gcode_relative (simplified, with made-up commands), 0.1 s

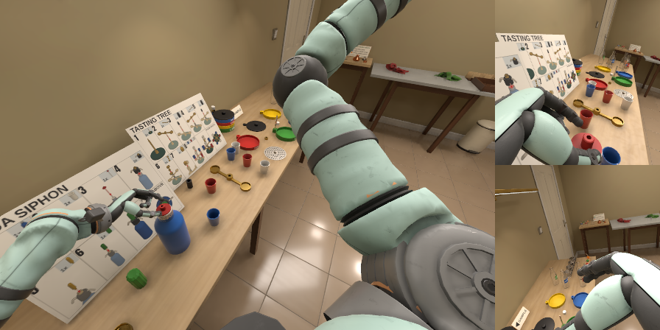R 500 -579 618, 80 24 -56, 29 -96 1, 81, tips 13 -10 103, 18 89 104, 3 90 105. L 481 -16 214, -26 -79 -56, -95 32 -1, 21, tips 13 -16 104, 13 -63 106, 6 -36 62. Base. Head -32 39. Camera 100 -46 644, 62 -41 -67, -52 -85 3

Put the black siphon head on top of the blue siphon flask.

T2 G91 G1 X2.8 Y8.4 Z7.8 A0.1 B-0.3 C0.3 S21.0
